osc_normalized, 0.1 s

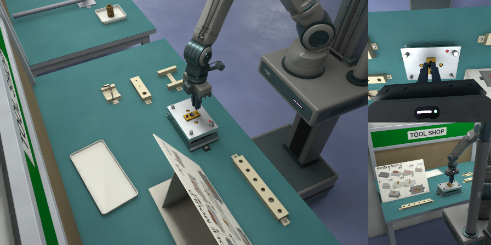R 517 -7 118, 1 0 -100, -11 99 0, 8. Base. Camera 885 725 943, -26 -61 -75, -91 41 -1

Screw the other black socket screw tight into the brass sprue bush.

[-0.001, -0.002, -0.002, -0.007, 0.003, -0.006, 1.00, 0.000, 0.000, 0.000]
